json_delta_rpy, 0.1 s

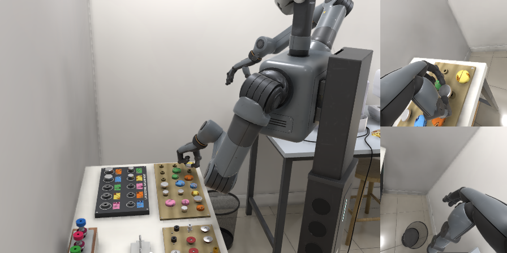R 444 -414 306, 0 0 -100, 100 0 0, 96, tips 17 -13 122, 29 106 123, 6 107 125, -18 107 121. L 471 -18 30, 0 0 -100, -100 -8 0, 14, tips 17 -25 108, 26 -67 109, 6 -44 70, -13 -40 62. Base. Camera -337 1243 818, 50 -78 -37, -84 -54 2

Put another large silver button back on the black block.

{"left": {"position": {"x": 10.6, "y": 15.9, "z": 7.1}, "grip": 0.00}}
